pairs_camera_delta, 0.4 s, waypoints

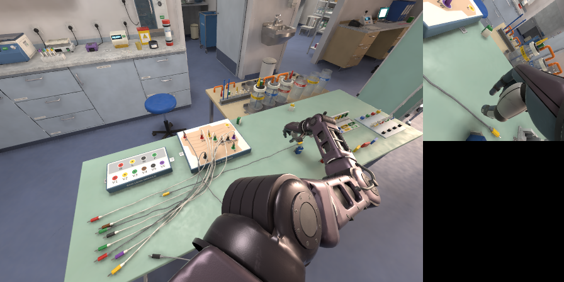R 371 -13 750, 16 61 78, -40 -68 62, 12, tips 13 22 104, 13 56 105, 6 37 62, -9 34 55, -18 32 50. Base. Head -56 48. Camera 1482, 0 -68 -74

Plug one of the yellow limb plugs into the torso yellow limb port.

position x=+7 y=+1 z=+4 rotation rx=-0.1 ry=-0.3 rz=+0.3 grip=+1 thumb thumb_x=+0 thumb_y=-1 thumb_z=+0 index index_x=+0 index_y=+0 index_z=+0 middle middle_x=+0 middle_y=+0 middle_z=+0 ring ring_x=+0 ring_y=+0 ring_z=-1 little little_x=+0 little_y=+0 little_z=+0 | base forward=-52 left=-74 turn_left=+0.0
